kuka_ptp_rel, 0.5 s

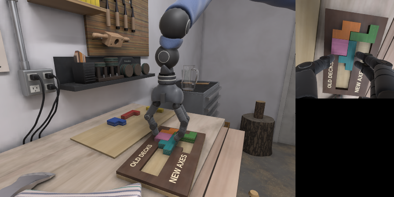R joints 119 14 -128 115 -53 14 -1, 655 -4 70, 0 -1 -100, -99 -11 0, 60, tips 0 -42 177, 15 41 178, -15 40 178. Torso joints 723. Camera 456 491 329, 47 -85 -24, -88 -48 -2

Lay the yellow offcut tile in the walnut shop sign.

PTP_REL {A1 -3.13, A2 10.64, A3 1.19, A4 -5.13, A5 -6.72, A6 -0.23, A7 -37.87}
GRIP(60.5)
